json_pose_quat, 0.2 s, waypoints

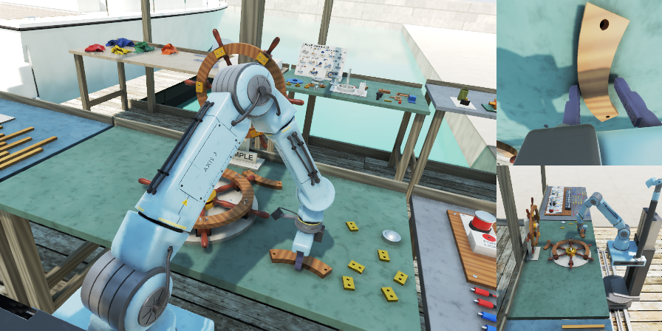R 463 -240 20, 0 0 -100, -100 1 0, 48. Base. Camera -251 -288 651, 84 26 -48, 34 -94 8
{"arm": {"position": [0.463, -0.240, 0.020], "rotation": [0.001, 0.705, -0.709, 0.000], "gripper": 0.048}, "base": [0.000, 0.000, 0.000]}

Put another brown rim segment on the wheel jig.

{"arm": {"position": [0.462, -0.240, 0.016], "rotation": [0.004, 0.700, -0.714, 0.004]}}
